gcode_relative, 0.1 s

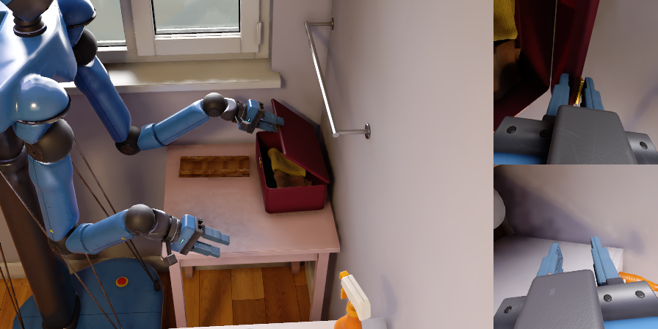R 477 -315 251, 87 1 -49, 49 0 87, 42. L 672 189 251, 91 5 -42, 42 2 91, 21. Base. Camera 495 -1392 1468, 4 75 -66, 100 -5 0

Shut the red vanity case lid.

T2 G91 G1 X-6.2 Y-0.3 Z-8.3 A-0.1 B-0.9 C0.0 S18.1
